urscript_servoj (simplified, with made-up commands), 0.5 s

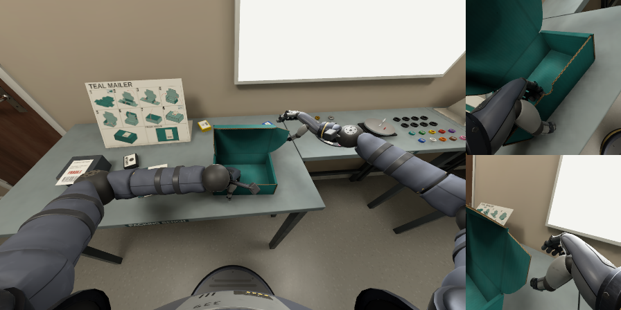R joints 55 60 -63 91 135 -20 -37, 631 -207 1009, 27 66 -70, 78 27 56, 68, tips 15 5 124, 21 88 125, 4 88 125, -12 89 121, -27 91 109. L joints 60 26 -85 118 31 -84 72, 435 -1 869, -6 1 -100, -95 32 6, 61, tips 15 -8 125, 21 -83 125, 4 -84 125, -12 -86 122, -27 -88 109. Torso joints 699. Base. Head 0 48. Camera 125 1 1410, 67 0 -74, 0 -100 0
right: servoj([0.9664, 1.0430, -1.1022, 1.5823, 2.3536, -0.3502, -0.6446])
right: rq_move(75)
right: set_thumb([0.015, 0.005, 0.124])
right: set_index([0.021, 0.088, 0.125])
right: set_middle([0.004, 0.088, 0.125])
right: set_ring([-0.012, 0.089, 0.121])
right: set_little([-0.027, 0.091, 0.109])
left: servoj([1.0553, 0.4591, -1.4808, 2.0669, 0.5476, -1.4599, 1.2515])
left: rq_move(93)
left: set_thumb([0.015, -0.008, 0.125])
left: set_index([0.021, -0.083, 0.125])
left: set_middle([0.004, -0.084, 0.125])
left: set_ring([-0.012, -0.086, 0.122])
left: set_little([-0.027, -0.088, 0.109])
set_torso([0.699])
set_base([0.000, 0.000, 0.0000])
set_head([-0.0017, 0.8361])

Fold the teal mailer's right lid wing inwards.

right: servoj([0.9094, 1.0563, -1.0660, 1.6513, 2.3547, -0.2822, -0.6792])
right: set_ring([-0.012, 0.089, 0.122])
left: servoj([1.0486, 0.4481, -1.4888, 2.0271, 0.5820, -1.4523, 1.2322])
left: rq_move(74)
left: set_index([0.023, -0.092, 0.125])
left: set_middle([0.004, -0.090, 0.127])
left: set_little([-0.028, -0.088, 0.109])
set_torso([0.698])
set_base([0.000, 0.000, -0.0001])
